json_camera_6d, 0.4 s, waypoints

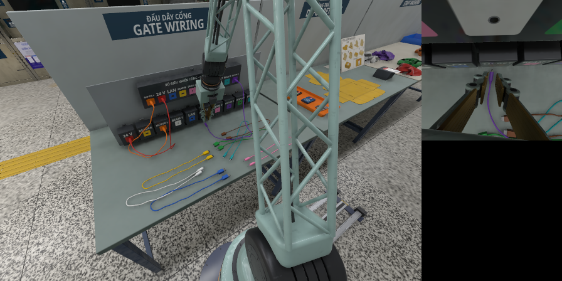R -25 -141 935, -10 49 87, 94 -24 25, 21. Base. Head -29 44. Camera 631, 0 -71 -70
{"arm": {"position": [-0.025, -0.141, 0.935], "rotation": [-0.327, -0.838, 0.436, 0.940, -0.238, 0.245], "gripper": 0.021}, "base": [0.000, 0.000, 0.000], "head": [-0.505, 0.776]}

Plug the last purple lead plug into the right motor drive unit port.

{"arm": {"position": [-0.025, -0.105, 0.969], "rotation": [-0.332, -0.838, 0.434, 0.938, -0.242, 0.249], "gripper": 0.021}, "base": [0.000, 0.000, 0.000], "head": [-0.506, 0.776]}
